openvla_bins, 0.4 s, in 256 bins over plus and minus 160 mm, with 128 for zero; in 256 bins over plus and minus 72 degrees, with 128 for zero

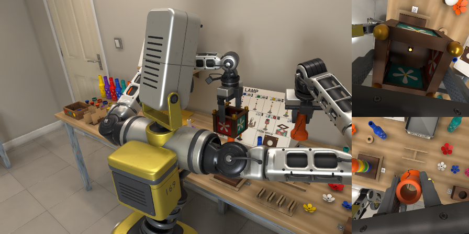R 413 7 878, 21 63 75, 95 3 -30, 30. L 215 -14 1044, 10 90 43, 67 -38 64, 103. Base. Camera 770, -10 -90 -43

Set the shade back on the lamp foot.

128 128 128 128 128 128 56 129 135 132 128 128 128 228 128 128 128
